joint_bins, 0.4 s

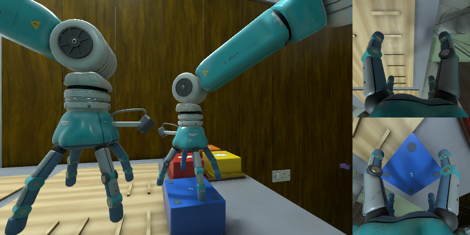R joints 116 24 -114 77 -54 61 -42, 497 -34 96, 1 0 -100, 20 -98 0, 126, tips 0 -73 123, 72 0 123, 0 72 124, -73 0 123. L joints 113 52 -102 119 -73 66 -43, 378 136 127, 0 0 -100, -56 -83 0, 126, tips 0 73 123, 73 0 123, 0 -73 123, -73 0 123. Torso joints 380. Base. Head 0 0. Camera 168 0 244, 100 0 0, 0 -100 0

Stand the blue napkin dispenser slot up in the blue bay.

127 128 128 128 128 126 129 255 128 128 128 128 128 128 128 128 128 128 128 128 128 128 128 128 128 128 128 255 128 128 128 128 128 128 128 128 128 128 128 128 128 128 128 128 128 128
